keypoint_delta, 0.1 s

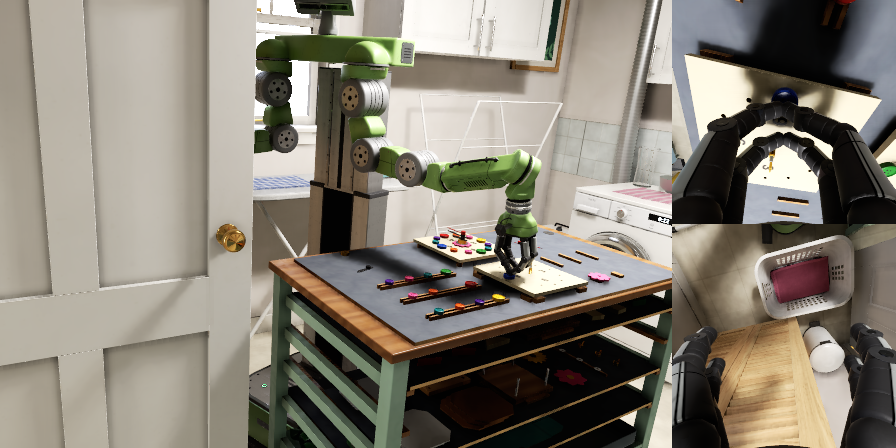R -577 419 1751, 0 100 0, 34 0 -94, 126, tips 18 -74 147, 18 74 147, -18 74 147, -18 -74 147. L 475 463 1331, 11 99 7, -67 2 74, 0, tips 18 3 145, 18 -7 145, -18 -5 146, -18 5 146. Base. Camera 522, 2 27 96, 100 -6 0

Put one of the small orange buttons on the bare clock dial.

R502499498499499501499500501t500500500i500500500m500500500r500500500 L499518499500500506500500506t500489495i500517492m500518491r500482491 B500500500
